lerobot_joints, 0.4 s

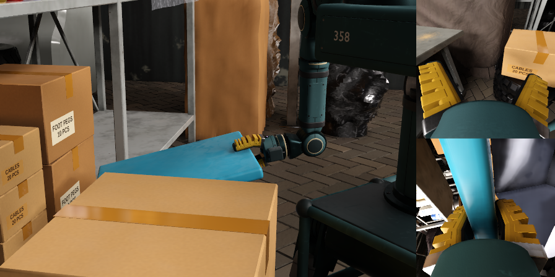R joints 115 102 7 54 -91 -83 96, 39 -588 428, 88 -45 -17, -16 6 -99, 28. L joints 83 63 9 126 85 65 -39, 325 332 673, 91 -38 -16, -41 -89 -19, 87. Torso joints 8. Camera 888 541 886, -53 -80 -28, -83 55 0
{"right_j1.pos": 115.3, "right_j2.pos": 101.9, "right_j3.pos": 7.0, "right_j4.pos": 53.6, "right_j5.pos": -91.1, "right_j6.pos": -83.0, "right_j7.pos": 95.6, "right_grip.pos": 32, "left_j1.pos": 83.5, "left_j2.pos": 63.2, "left_j3.pos": 8.8, "left_j4.pos": 125.9, "left_j5.pos": 85.5, "left_j6.pos": 65.1, "left_j7.pos": -38.9, "left_grip.pos": 100, "t1.pos": 7.9}

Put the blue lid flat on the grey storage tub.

{"right_j1.pos": 114.0, "right_j2.pos": 100.6, "right_j3.pos": 4.9, "right_j4.pos": 55.5, "right_j5.pos": -89.3, "right_j6.pos": -76.0, "right_j7.pos": 95.9, "right_grip.pos": 44, "left_j1.pos": 83.5, "left_j2.pos": 63.3, "left_j3.pos": 8.8, "left_j4.pos": 125.9, "left_j5.pos": 85.4, "left_j6.pos": 65.2, "left_j7.pos": -38.8, "left_grip.pos": 100, "t1.pos": 8.0}
